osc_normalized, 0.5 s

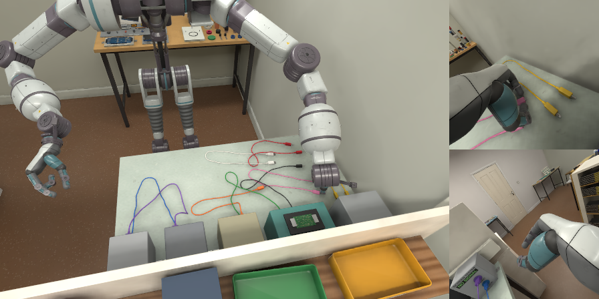R 607 -395 161, 74 51 -43, 57 -82 1, 12, tips 22 35 153, 23 80 155, 8 55 93. L 673 611 -2, 6 16 -99, 90 -44 -1, 12, tips 24 -36 133, 26 -81 135, 9 -55 93. Base. Camera 1180 28 943, -63 17 -76, 21 98 4

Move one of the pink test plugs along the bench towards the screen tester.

[0.000, 0.000, 0.000, 0.000, 0.000, 0.000, 0.80, 0.000, 0.000, 0.000, 0.000, 0.000, 0.000, 0.000, 0.000, 0.000, 0.000, -0.003, -0.006, 0.000, 0.000, 0.000, 0.92, 0.001, -0.031, 0.001, 0.008, 0.033, -0.002, 0.000, 0.000, 0.000, 0.000, 0.000, 0.000]
